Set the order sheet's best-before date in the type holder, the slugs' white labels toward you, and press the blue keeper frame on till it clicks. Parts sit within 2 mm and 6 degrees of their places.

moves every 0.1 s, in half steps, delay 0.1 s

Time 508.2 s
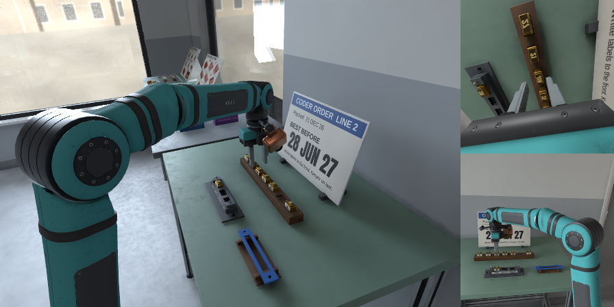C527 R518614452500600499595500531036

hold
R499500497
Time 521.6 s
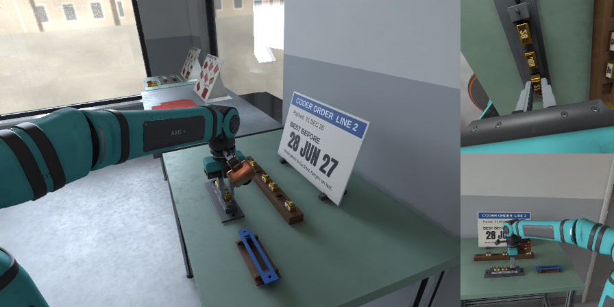C527 R490619418500600500595500531017

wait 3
R498498499
R498500499
R498504499
R499506497
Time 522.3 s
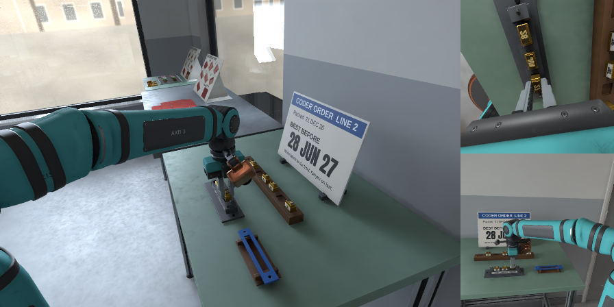C527 R490620418500600500595500531017

R499506497
R499506497
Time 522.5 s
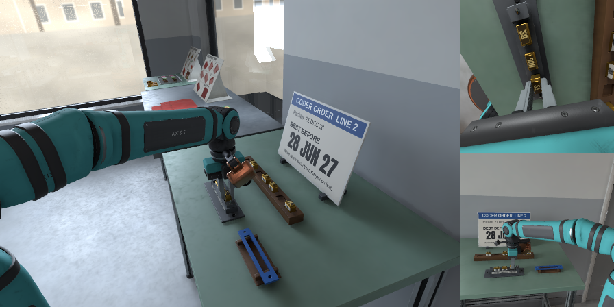C527 R490621418500600500595500531017

R499508497
R499508497
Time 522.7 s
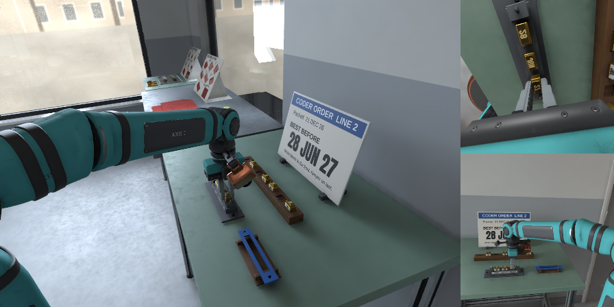C527 R490622418500600500595500531017

R499508497
R497506497
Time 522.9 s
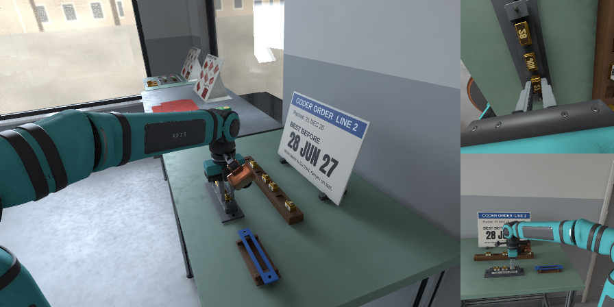C527 R490623418500600500595500531017

hold
R498500499
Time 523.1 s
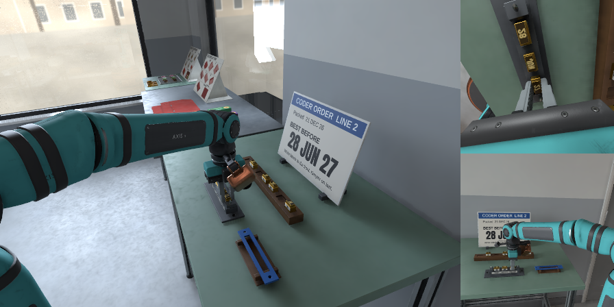C527 R490623418500600500595500531017

hold
hold
